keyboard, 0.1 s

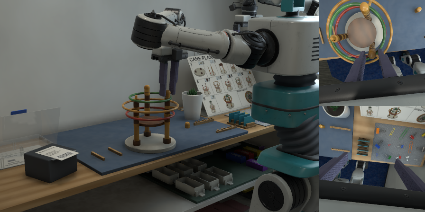R 378 248 1894, 0 100 0, 78 0 63, 128. L 30 333 1514, -6 100 7, 75 0 66, 34. Base. Camera 552, 0 25 97, 100 0 0

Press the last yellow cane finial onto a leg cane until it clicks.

L> r9 w1
